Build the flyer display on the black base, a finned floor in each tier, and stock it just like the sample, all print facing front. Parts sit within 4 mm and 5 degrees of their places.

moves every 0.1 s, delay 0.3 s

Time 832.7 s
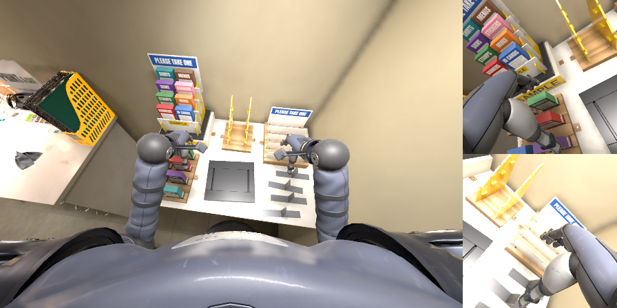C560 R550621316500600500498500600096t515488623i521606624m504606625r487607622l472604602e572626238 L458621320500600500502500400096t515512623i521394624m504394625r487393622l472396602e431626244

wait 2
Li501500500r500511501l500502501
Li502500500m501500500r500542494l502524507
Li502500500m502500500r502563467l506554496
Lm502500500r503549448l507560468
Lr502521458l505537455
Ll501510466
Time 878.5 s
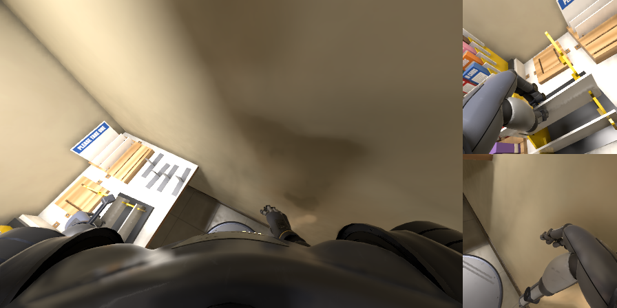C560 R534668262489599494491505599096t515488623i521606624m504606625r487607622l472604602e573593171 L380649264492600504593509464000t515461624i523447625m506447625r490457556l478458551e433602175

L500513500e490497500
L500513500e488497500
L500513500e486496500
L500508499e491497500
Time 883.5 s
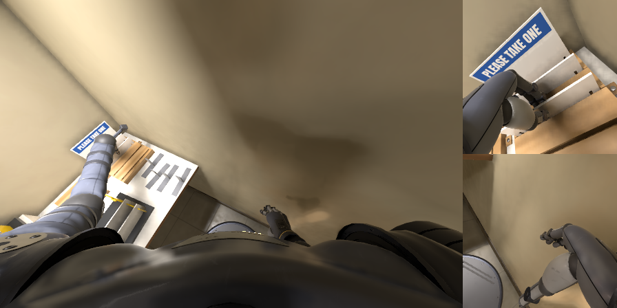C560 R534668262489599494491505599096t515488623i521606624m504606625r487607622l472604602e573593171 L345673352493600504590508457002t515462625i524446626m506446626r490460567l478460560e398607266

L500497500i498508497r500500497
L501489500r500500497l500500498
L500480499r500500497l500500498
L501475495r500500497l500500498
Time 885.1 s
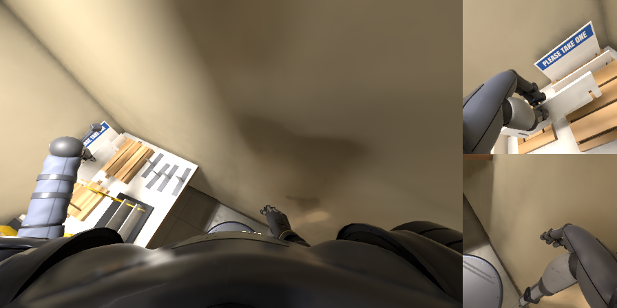C560 R534668262489599494491505599096t515488623i521606624m504606625r487607622l472604602e573593171 L351640324492600504591509459000t515460624i523446625m506446625r490458557l478459551e386604230

L508467460e504494471
L508471458e509497470
L508477456500499499500e514499467
L509489453500498499500e523501462
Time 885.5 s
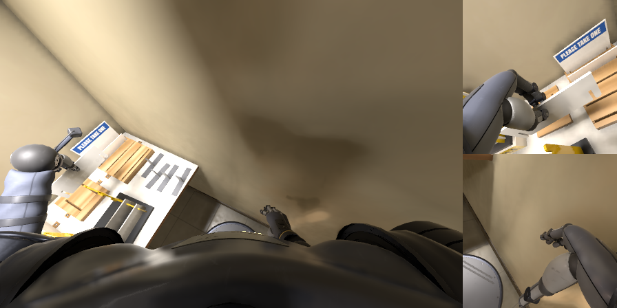C560 R534668262489599494491505599096t515488623i521606624m504606625r487607622l472604602e573593171 L355626307492600503591508460000t515460624i523446625m506446625r490458556l478458551e385601215

L510501451
L512517456499498500500
L515529464
L520534475
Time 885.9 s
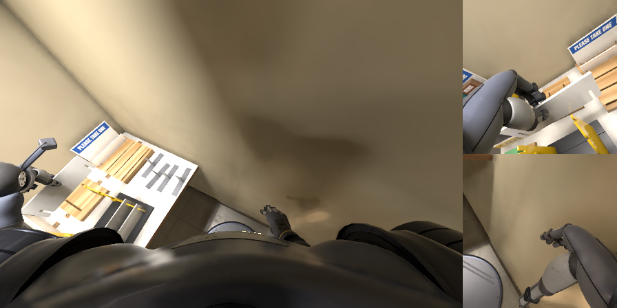C560 R534668262489599494491505599096t515488623i521606624m504606625r487607622l472604602e573593171 L359614286493600503592507462000t515460624i523446625m506446625r490458556l478458551e392600201

L523534483
L520527490500499500500e528500484
L514519493
L507510497
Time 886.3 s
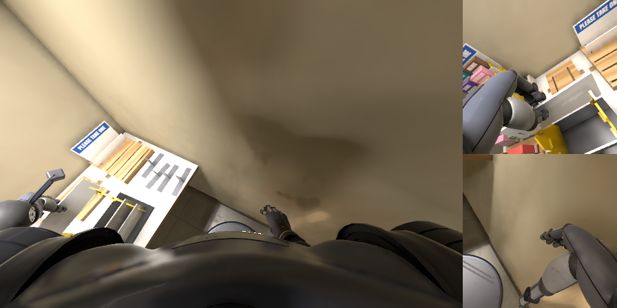C560 R534668262489599494491505599096t515488623i521606624m504606625r487607622l472604602e573593172 L366625270493600503593507463000t515460624i523446625m506446625r490458556l478458551e410602184

hold
L500500500
hold
hold
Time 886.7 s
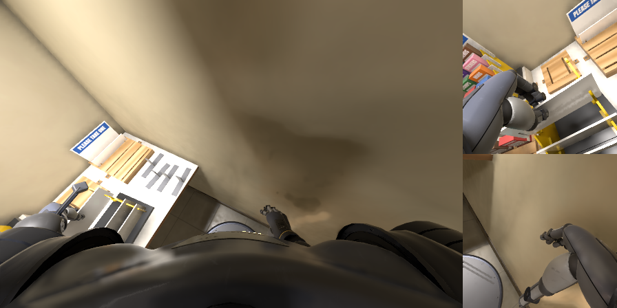C560 R534668262489599494491505599096t515488623i521606624m504606625r487607622l472604602e572593171 L372633267493600503593507464000t515460624i523446625m506446625r490458556l478458551e419602179

L501503500501501501500
L501507499502501502500
L501512499
L500515500
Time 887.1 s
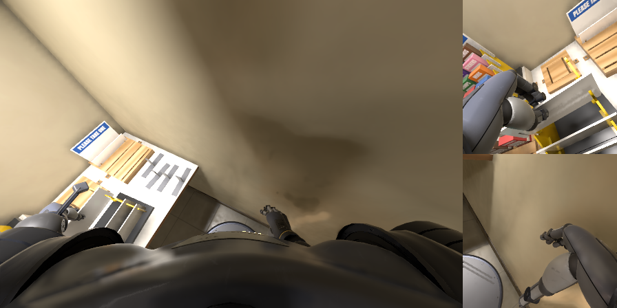C560 R534668262489599494491505599096t515488623i521606624m504606625r487607622l472604602e573593171 L372634267493600503593507464000t515460624i523446625m506446625r490458556l478458551e420602179

L500517500
L500518500
L500517500e505501499
L500515500e498497496
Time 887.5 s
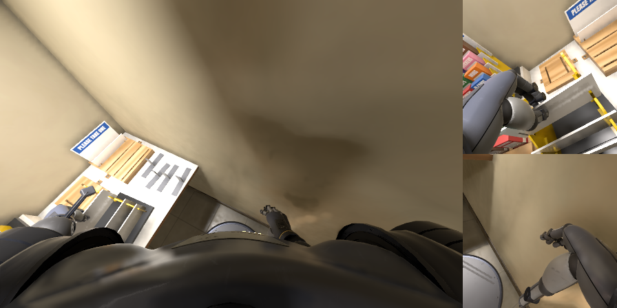C560 R534668262489599494491505599096t515488623i521606624m504606625r487607622l472604602e573593171 L372639266491600504593510464000t515460624i523446625m506446625r490458556l478458551e423602178

L500514500e494495495
L500514500e495496497
L500514500e499499499
L500513500e502501500
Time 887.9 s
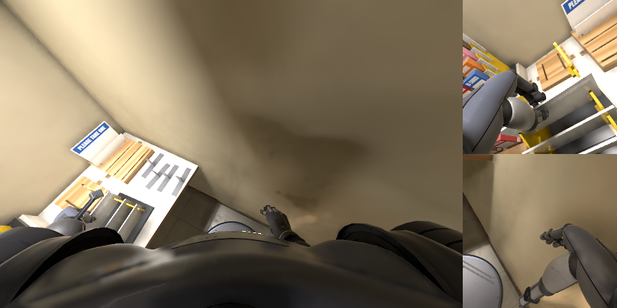C560 R534668262489599494491505599096t515488623i521606624m504606625r487607622l472604602e573593171 L372647266491600504593510464000t515460624i523446625m506446625r490458556l478458551e425602178

L501508500
hold
hold
hold
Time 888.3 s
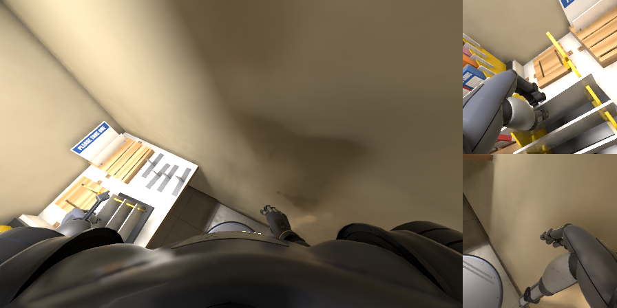C560 R534668262489599494491505599096t515488623i521606624m504606625r487607622l472604602e573593171 L372653266492600504593509464000t515460624i523446625m506446625r490458556l478458551e424602178

L500501500t501492497i499504498m500504498
Lt500499500i500500501m500501500
Lt500501500i500498500m500498500
L500499500t500503500i500497500m500497500
L500490500t500504500i500496500m500496500
L499478502t500506500i500495500m500494500r500501502l500501501
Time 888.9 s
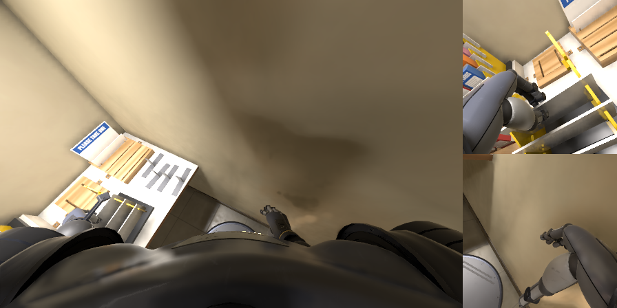C560 R534668262489599494491505599096t515488623i521606624m504606625r487607622l472604602e572593171 L372653266491600504593510464001t515461624i524445626m506446625r490458556l478458551e424602178

L495470511500501501500t500504500r500502506l501503503
L490467522r500500505l501502505e470505517
L486467533t500501500i500499500r500500503e461509529
L484468538500501500500r500500502l500500502e459510538
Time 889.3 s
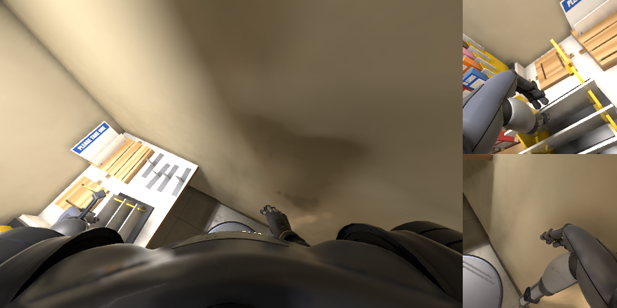C560 R534668262489599494491505599096t515488623i521606624m504606625r487607622l472604602e573593171 L372648267491600504593510464010t515465624i524441626m506441625r490458556l478459551e423602178

L482470541r500500502l500500502e459508543
L482475542r500500502e461505546
L482488544500501501500r500500502l501500502
L481502546r500500502
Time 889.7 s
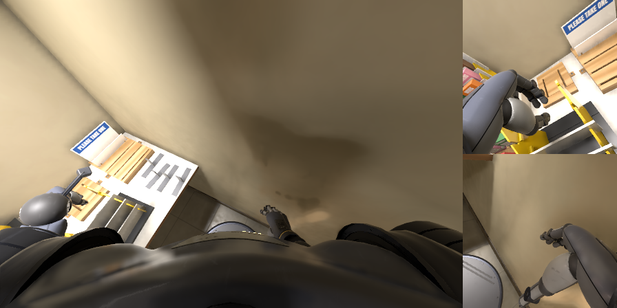C560 R534668262489599494491505599096t515488623i521606624m504606625r487607622l472604602e573593171 L366632281491599505592510462014t515468624i524439625m506438625r490459562l478461556e408605189

L481514546500501501500r500500502l501500502
L481522544501501501500
L482527542501501501500r500501501l500500501e492503534
L482528542
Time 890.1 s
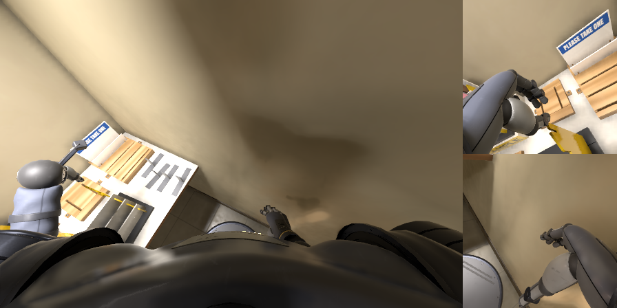C560 R534668262489599494491505599096t515488623i521606624m504606625r487607622l472604602e573593171 L357629301490599504591511461015t515468624i524439625m506438625r490459565l479461558e394607209

L482527542501502501500
L483527543
L483528543
L483528543501501501500
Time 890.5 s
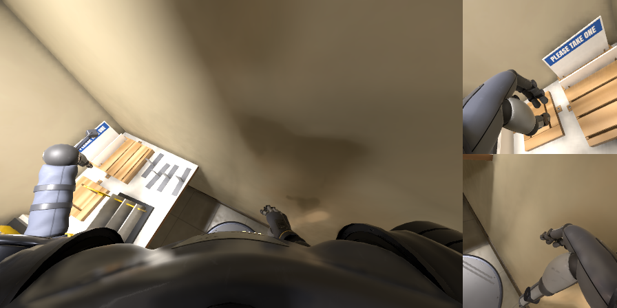C560 R534668262489599494491505599096t515488623i521606624m504606625r487607622l472604602e573593171 L349640319489599505591512460015t515468624i524439625m506438625r490460566l479461559e390608226

L483528543
L484528542501501501500
L485527541501502501500
L485527539
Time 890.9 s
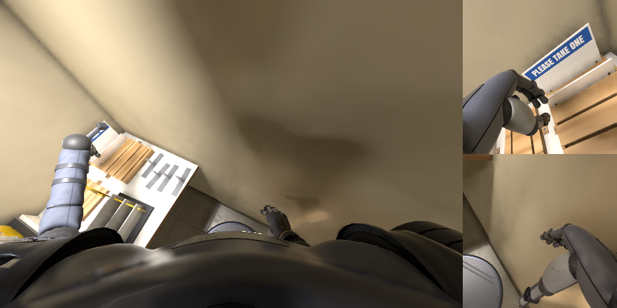C560 R534668262489599494491505599096t515488623i521606624m504606625r487607622l472604602e573593171 L341652338489599505590513459015t515468624i524439625m506438625r490460566l479461559e391608244

L489526530
L495526518t500498500i500502500m500502500
L500525508t501496499i500502499m500502499
L502523503t500499500i500501500m500502500
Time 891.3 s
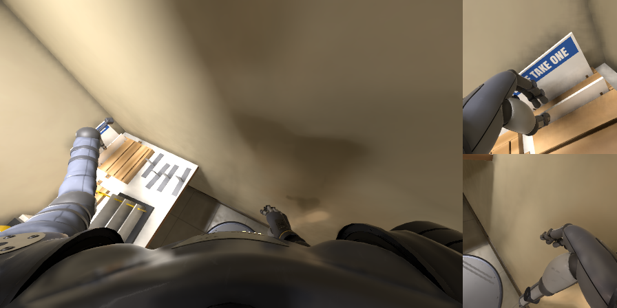C560 R534668262489599494491505599096t515488623i521606624m504606625r487607622l472604602e573593171 L334663355488599506590513458015t515468624i524439625m506438625r490460566l479461559e394604267

L502514500t500497499i500502499m500502499r500500499
Lt501492498i499504499m500504499r500500497l500499498
L501501500t500501500i500500501m501500500r500499500l501500500
Lt500498500i500501500m500501500r500499500l500500499
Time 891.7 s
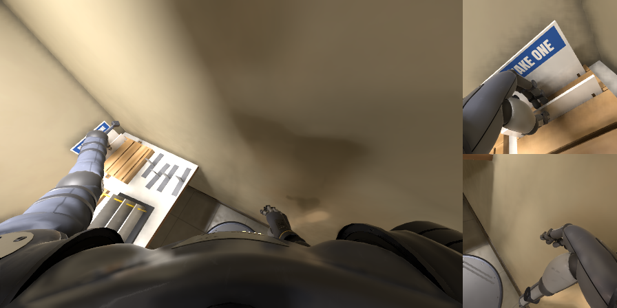C560 R534668262489599494491505599096t515488623i521606624m504606625r487607622l472604602e573593171 L333673358488599506589513457010t515465624i524440625m506440625r490460566l479461559e398598279

L500500500t499505502i501501501m500501501r500500502l500500501
L499501501499501499500i500505500m500504501
L499501501499501498500t500504501
Li500506500m500505500
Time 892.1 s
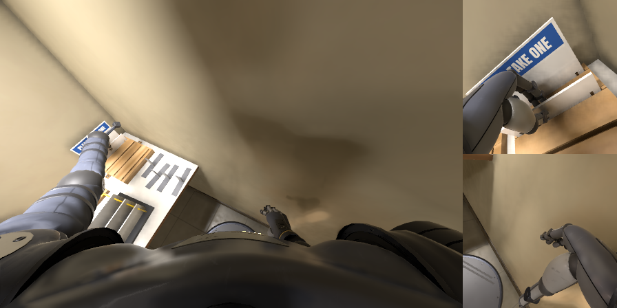C560 R534668262489599494491505599096t515488623i521606624m504606625r487607622l472604602e573593171 L333673358488599506589514457006t515463623i523442625m506442625r490459565l479461559e398598280

Lt500496499i500501499m500501499
L500499500t501490497i499503498m500503498r500500498l501500499
Lt501484495i498505497m500505497r500500497l501500497
Lt502483495i498508497m499507497r500500497
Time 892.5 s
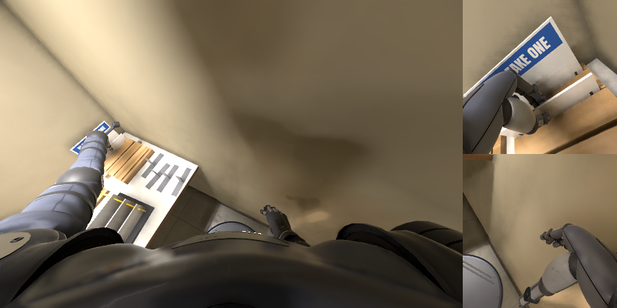C560 R534668262489599494491505599096t515488623i521606624m504606625r487607622l472604602e573593171 L333674358490599505589512456005t515467625i524448626m506447625r490460566l478461559e398597281

L500498500i498509497r500500497l501500497
L500490500m499507496r500500497
L499481499r500500497l500500498
L501474494500499500500r500500497l500500498
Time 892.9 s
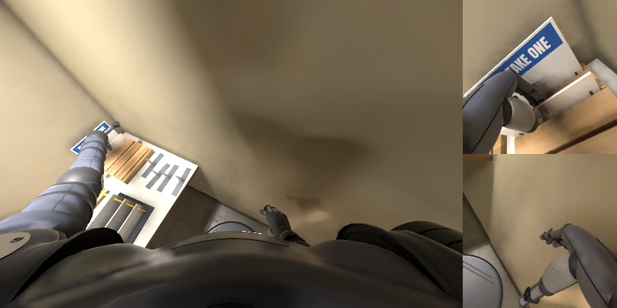C560 R534668262489599494491505599096t515488623i521606624m504606625r487607622l472604602e573593171 L333673358490599505589512456000t515462624i523448625m506447625r490460563l479461557e398597281

L504472487
L508472475t501485494r500499497l500499498
L511471465499499499500e485514449
L513470458e485509447
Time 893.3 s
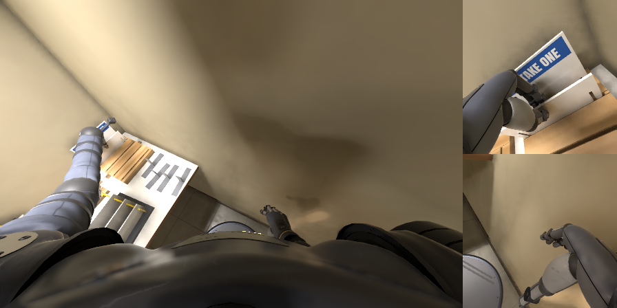C560 R534668262489599494491505599096t515488623i521606624m504606625r487607622l472604602e573593171 L333667357490599505590512457000t515462624i523448625m506448624r490460560l479461554e396600275

L513469457m500507497r500499499l500499499e488505449
L513470457500499499500e490502452
L513470457e491499455
L514470457499499499500r499499499l500499499
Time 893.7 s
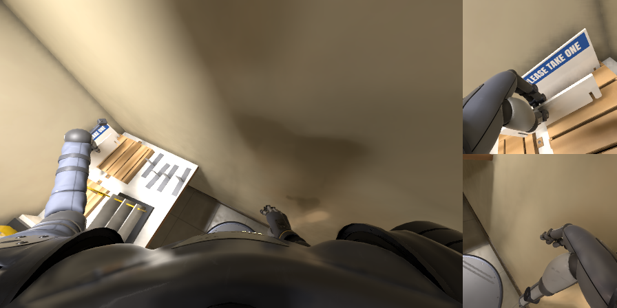C560 R534668262489599494491505599096t515488623i521606624m504606625r487607622l472604602e573593171 L338653341490599504590511458000t515462624i523448625m506448624r490459557l479460552e391606254

L513469457499499499500
L513469456499498498500
L513470456
L513470457
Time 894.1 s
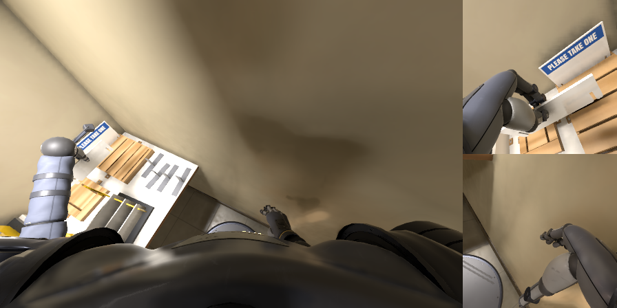C560 R534668262489599494491505599096t515488623i521606624m504606625r487607622l472604602e573593171 L344639322491599504591510459000t515462624i523448625m506448625r490458556l478458551e388607234

L513470457500499499500e505494466
L513470457500498499500
L512470456499498499500
L513478454
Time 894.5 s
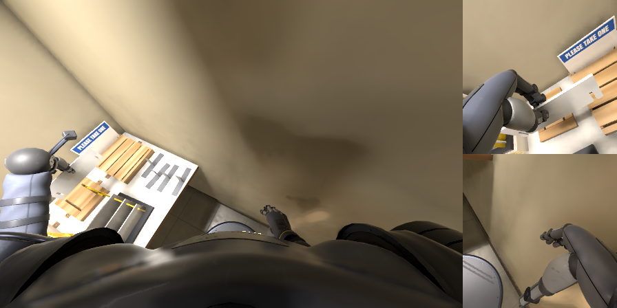C560 R534668262489599494491505599096t515488623i521606624m504606625r487607622l472604602e573593171 L350626304492600504591509461000t515462624i523448625m507448625r490458556l478458551e389605217

L514489453499498499500
L515506456e533501461
L516519463e538500462
L516522475500499499500e534501472
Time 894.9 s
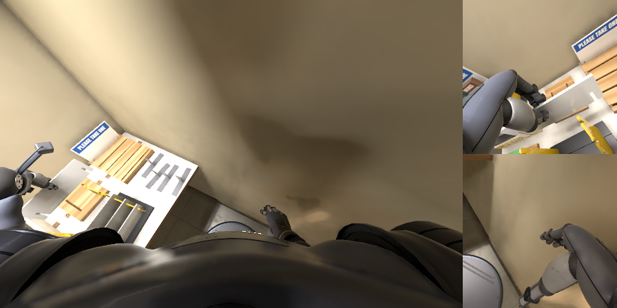C560 R534668262489599494491505599096t515488623i521606624m504606625r487607622l472604602e573593171 L355616287493600503592508462000t515462624i523448625m507448625r490458556l478458551e394604203

L514519487e525502484
L509512496e513501492
L503505499
hold
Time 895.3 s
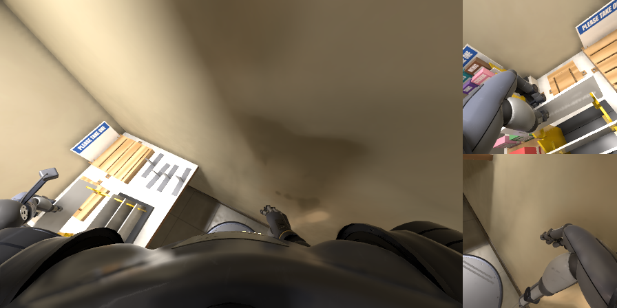C560 R534668262489599494491505599096t515488623i521606624m504606625r487607622l472604602e572593172 L362622271494600503593507464000t515462624i523448625m507448625r490458556l478458551e409604188

L500500500
hold
L501502501500499501500
L500506501500498502500t502485495i499507497m499508496r500499500
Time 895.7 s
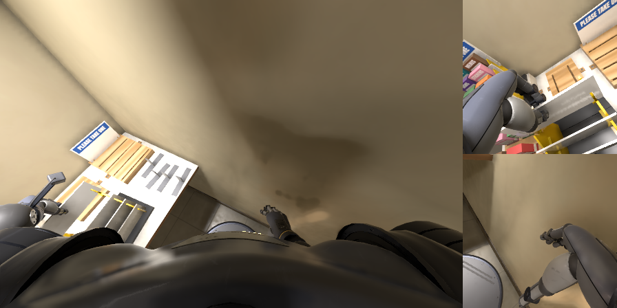C560 R534668262489599494491505599096t515488623i521606624m504606625r487607622l472604602e573593171 L364625270494600503593507464000t515462624i523448625m507448625r490458556l478458551e412604186

L500511500500498502500
L500514500500498502500
L500516500
L500518500
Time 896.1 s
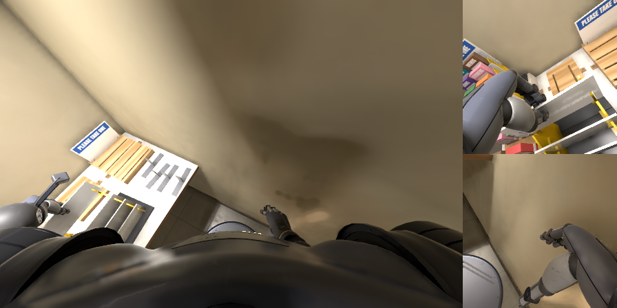C560 R534668262489599494491505599096t515488623i521606624m504606625r487607622l472604602e573593171 L364627270492600503594508466000t515462624i523448625m506448625r490457556l478458551e413605186

L500518500
L500517500
L500515500
L500514500
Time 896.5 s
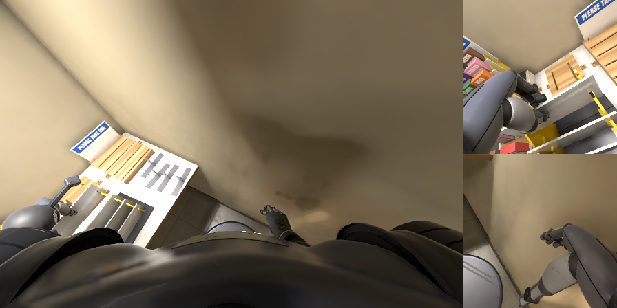C560 R534668262489599494491505599096t515488623i521606624m504606625r487607622l472604602e573593171 L364634270491600502594510467000t515462624i524448625m506448625r490457556l478458551e417607186

L500514500
L500514500
L501509500
L500503500
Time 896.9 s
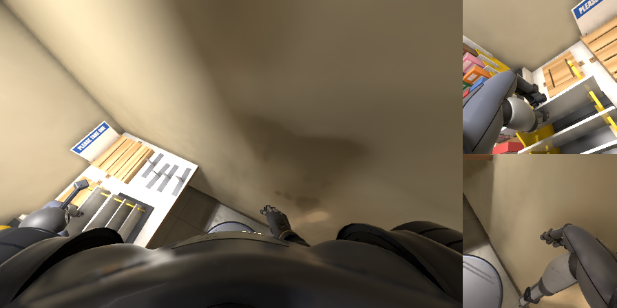C560 R534668262489599494491505599096t515488623i521606624m504606625r487607622l472604602e573593171 L364640270491600502594510467000t515462624i524448625m506448625r490457556l478458551e420608186

hold
hold
L500501500t501487495i498506497m499507496
L500502500t500495498i499502499m500503498
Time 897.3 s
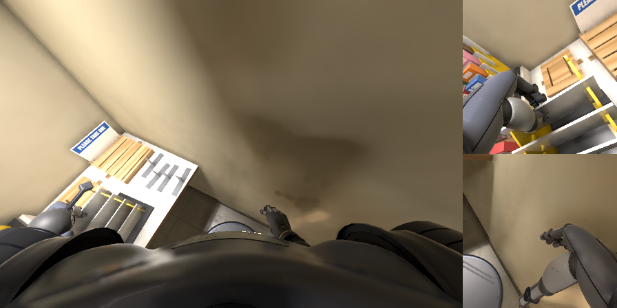C560 R534668262489599494491505599096t515488623i521606624m504606625r487607622l472604602e573593171 L364644270491600503594510467000t515462624i524448625m506448625r490457556l478458551e422609186

Lt500501500i500499500m500499500
L500499499t500502500i500498500m500498500
L500489499t500503500i500497500m500497500e494496497
L499479502t500504500i500496500m500496500e488495499
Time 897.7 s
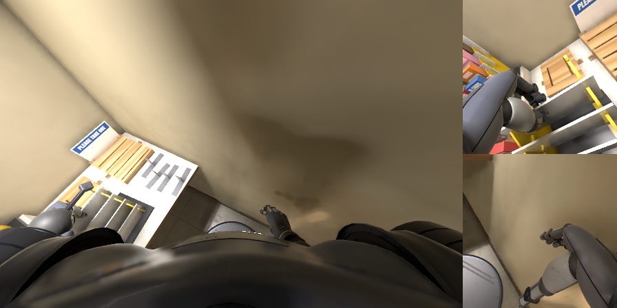C560 R534668262489599494491505599096t515488623i521606624m504606625r487607622l472604602e572593171 L364644270490600503594510467000t515463624i523448625m506448624r490457556l478458551e422609186

L495475512501501501500t500504500i500493500m500493500r500501502l500502503
L490476523502501503500t500502500r500502506l500501503
L485480535502501504500r500501505l501502505
L481485544502501505500i500498501m500499501l501500503
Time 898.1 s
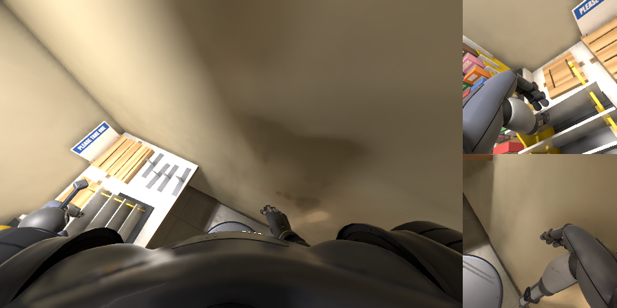C560 R534668262489599494491505599096t515488623i521606624m504606625r487607622l472604602e573593171 L364640270491600503594510467007t515466624i523445625m506444625r490457556l478458551e420607186

L478490549502502507500r500500502l500500503e470508541
L478495550503502507500r500500502l500500502e473505540
L479502549503502507500r500500502e480504539
L479507548503502507500r500500502l500500501e486504539
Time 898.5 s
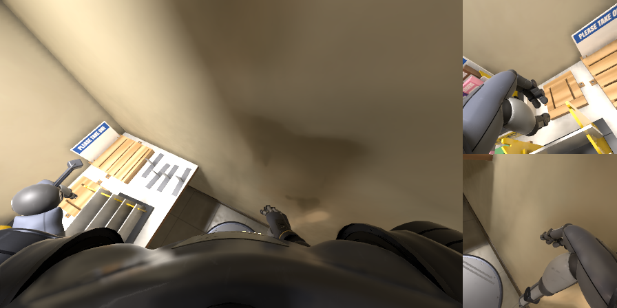C560 R534668262489599494491505599096t515488623i521606624m504606625r487607622l472604602e573593171 L356630287484599506592517466015t515468624i524438625m506438625r490459562l478460556e409611198

L479511549503502507500l500500501e489503538
L479512549504502506500e491502539
L479512549504502506500r500501501e494502540
L479512549504502507500e496500541
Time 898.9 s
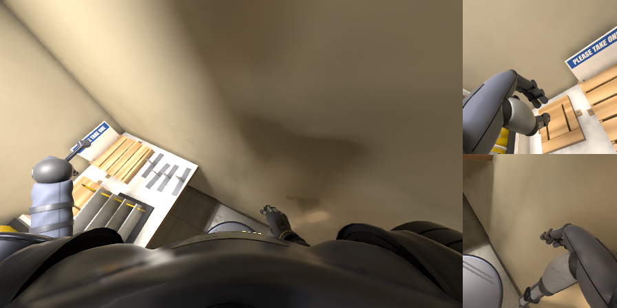C560 R534668262489599494491505599096t515488623i521606624m504606625r487607622l472604602e573593171 L346632308474596510589528464015t515468624i523438626m506439625r490459564l478460558e399613216

L480513549503502507500r500501501l501501501e497498542
L480512549503502507500
L479512549503502507500
L480513549504502506500
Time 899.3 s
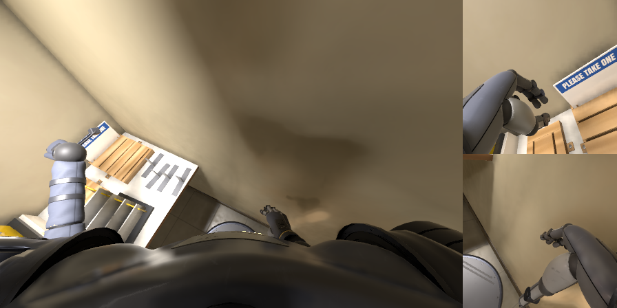C560 R534668262489599494491505599096t515488623i521606624m504606625r487607622l472604602e573593171 L336637330465593515585538463015t515468624i523438626m506439625r490460566l478460558e396613233

L481514548504502506500
L482515545503502506500
L487519534502501505500
L493523522502501503500t500498501i500502500m500502500
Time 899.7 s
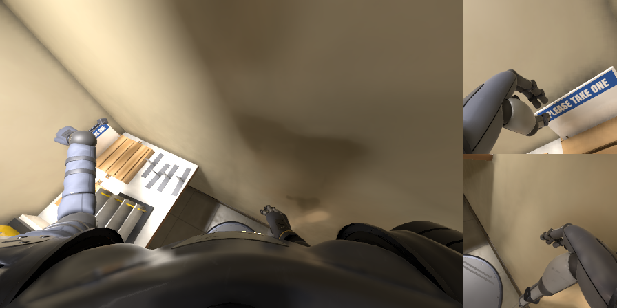C560 R534668262489599494491505599096t515488623i521606624m504606625r487607622l472604602e573593171 L326642351457588520580547463015t515468624i523438626m506439625r490460566l479461559e396610254

L499525510t501496499i500504499m500503499
L501522503t500498500i500502500m500501500
L502513500
L501505500
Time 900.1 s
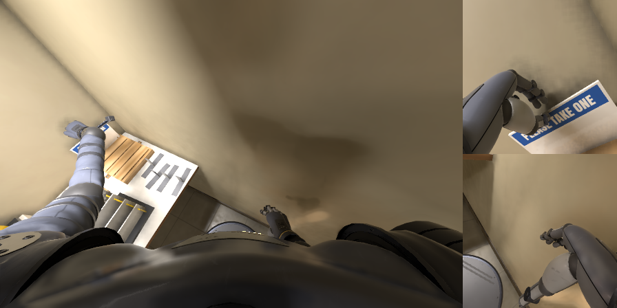C560 R534668262489599494491505599096t515488623i521606624m504606625r487607622l472604602e573593171 L320649363452585522577553463013t515467625i524439626m506440625r490460566l479461559e398604272

hold
L501500500
hold
hold
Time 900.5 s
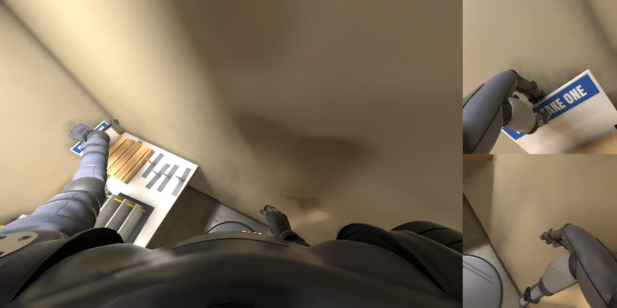C560 R534668262489599494491505599096t515488623i521606624m504606625r487607622l472604602e573593171 L321654364452585523576553463011t515466624i524441626m506440625r490460566l479461559e400602276

L499501500500500499500t500496500i500506500m500504500
L498501501499500498500t500495500m500505500
L498500501t500501500i500507499m500506500
L499499501i500502499m500506500
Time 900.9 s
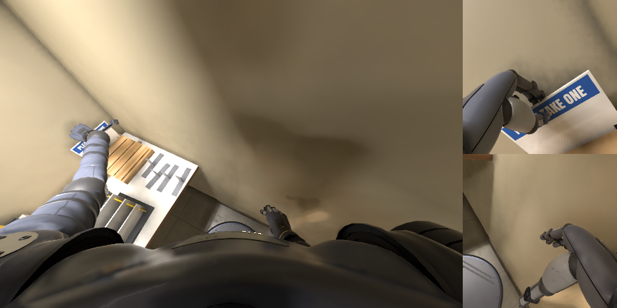C560 R534668262489599494491505599096t515488623i521606624m504606625r487607622l472604602e573593171 L321654364452585523576553463010t515466624i524441626m506440625r490460566l479461559e400602276

Lt501494499i499504499m500501499
Lt502484496i499506498m500503497r500499498l500500499
Lt502478493i498509497m499506496r500500497l501500497
L500498500t502478491i497511495m499508495r500500497
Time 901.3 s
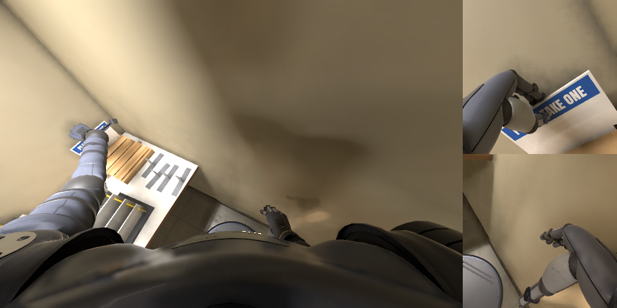C560 R534668262489599494491505599096t515488623i521606624m504606625r487607622l472604602e573593171 L320654364454586522577551463005t515466625i524446626m506447626r490460566l479461559e399601277

L500489500500500499500r500500497l501499497
L500481499499500498500i498510496r500500497
L501481498497500494500t503480492r500500497l500500498
L503487497494500489500r500500497l500500498
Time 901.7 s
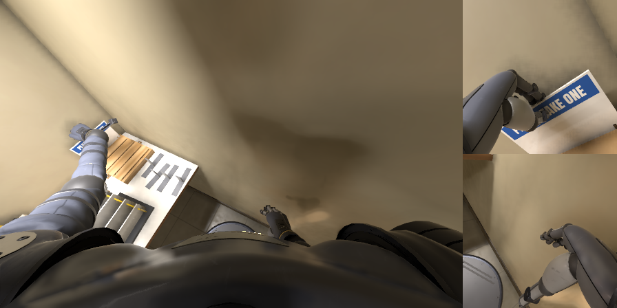C560 R534668262489599494491505599096t515488623i521606624m504606625r487607622l472604602e573593171 L321654364454586522578551463001t515463624i523446625m506447625r490460563l479461557e399601277

L504489498493500485500
L505489498492500484500r500499497l500499498
L506488498492501483500
L507487496492501484500
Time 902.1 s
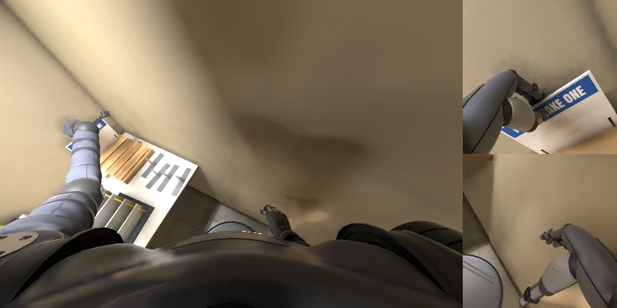C560 R534668262489599494491505599096t515488623i521606624m504606625r487607622l472604602e573593171 L322648363466593516583538460000t515462624i524448625m506447624r490460559l479460554e398602275

L509483486494500487500i498507497m500507497r500499499l500499499e491496495
L511478475496499491500
L513476463
L514474456499499499500t502480492r499499499
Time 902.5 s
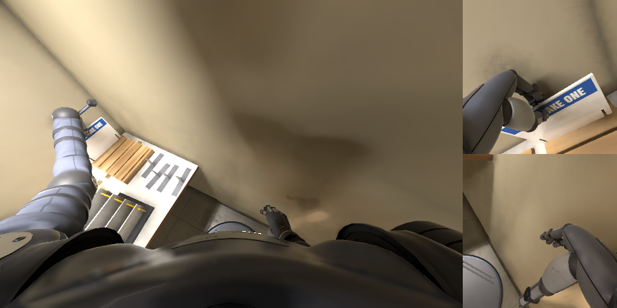C560 R534668262489599494491505599096t515488623i521606624m504606625r487607622l472604602e573593171 L325643361489599505589512457000t515462624i524448625m506447623r490459557l478459552e395596278

L514475452
L514475452500498501500
L514475453
L515475453500498501500
